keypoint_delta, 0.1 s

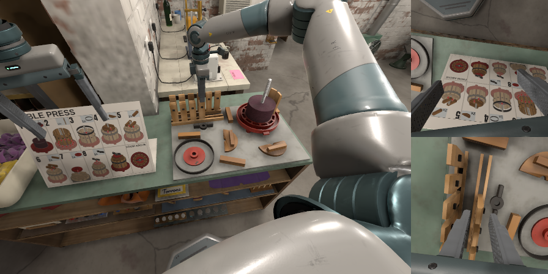R -18 439 620, 0 100 0, 18 0 -98, 33. L -333 275 276, 0 100 0, -90 0 -44, 128. Base. Camera 609, 0 76 64, 100 0 0

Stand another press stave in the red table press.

R501527500499500500500500501 L500500500 B500500500
